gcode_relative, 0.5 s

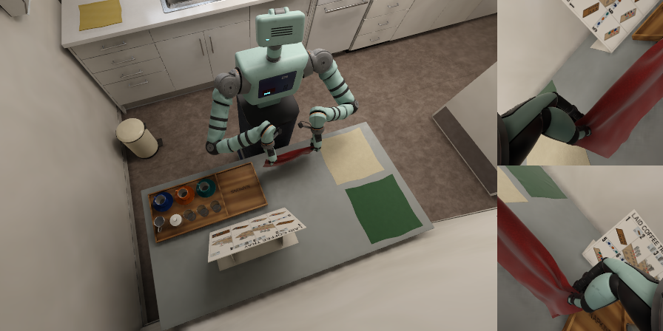R 364 -117 982, -13 -1 -99, 99 0 -13, 0, tips 13 28 105, 18 40 105, 3 41 106. L 365 119 982, -13 0 -99, -99 0 13, 0, tips 13 -33 104, 18 -42 105, 3 -41 105. Base. Camera 805 -366 2066, -38 11 -92, 31 95 -2

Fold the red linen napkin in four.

T1 G91 G1 X-0.6 Y-0.5 Z5.4 A0.2 B0.3 C0.1 S0.0
T2 G91 G1 X-3.2 Y0.0 Z5.6 A0.0 B0.4 C0.5 S0.3
